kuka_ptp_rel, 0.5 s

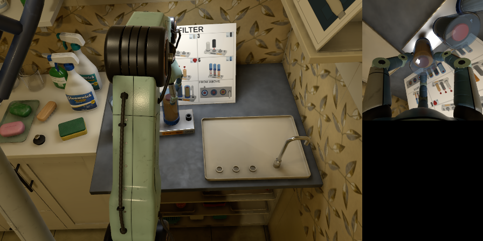R joints -18 24 92 -3 57 -22, 490 158 165, 0 0 -100, 75 66 0, 53, tips 0 -33 146, 30 18 146, -29 19 146. Torso joints 280. Base. Camera -166 -179 910, 58 27 -77, 37 -93 -4

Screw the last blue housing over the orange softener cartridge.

PTP_REL {A1 -0.07, A2 -0.10, A3 0.26, A4 -0.19, A5 -0.35, A6 61.57}
GRIP(38.0)
SET_index({index_x -0.1, index_y 0.9, index_z 0.1})
